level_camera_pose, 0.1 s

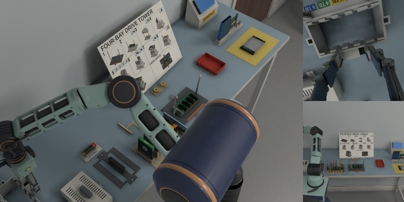R -369 1130 574, 0 100 0, -76 0 65, 66. Base. Camera 1212, 3 76 64, 100 -4 0
R408782393500600500424500565066 B500500500

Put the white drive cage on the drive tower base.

R408777393500600500424500565056
